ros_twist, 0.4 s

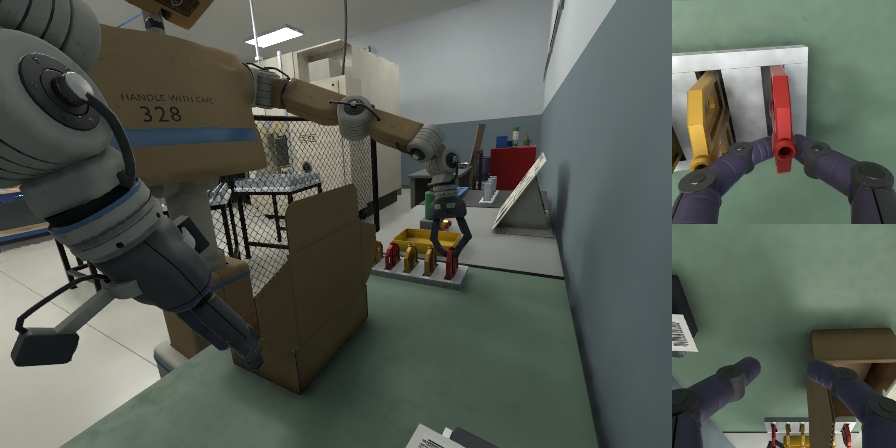R 521 -235 191, 0 42 -91, -100 0 0, 34, tips 0 -26 146, 0 25 147. L 540 394 75, 17 -16 -97, 98 9 15, 5, tips 0 10 145, 0 -11 144. Base. Camera 766 -368 377, -60 76 -26, 79 60 -8

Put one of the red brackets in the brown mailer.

right_twist: {linear: {x: 0.000, y: 0.000, z: 0.000}, angular: {x: 0.00, y: 0.00, z: 0.00}}
right_gripper: {position: 0.035}
right_thumb: {thumb_x: 0.000, thumb_y: 0.000, thumb_z: 0.000}
right_index: {index_x: 0.000, index_y: 0.000, index_z: 0.000}
left_twist: {linear: {x: 0.001, y: 0.000, z: 0.004}, angular: {x: 0.00, y: 0.00, z: 0.00}}
left_gripper: {position: 0.000}
left_thumb: {thumb_x: 0.000, thumb_y: 0.012, thumb_z: 0.011}
left_index: {index_x: 0.000, index_y: -0.017, index_z: 0.019}
cmd_vel: {linear: {x: 0.000, y: 0.000}, angular: {z: 0.000}}
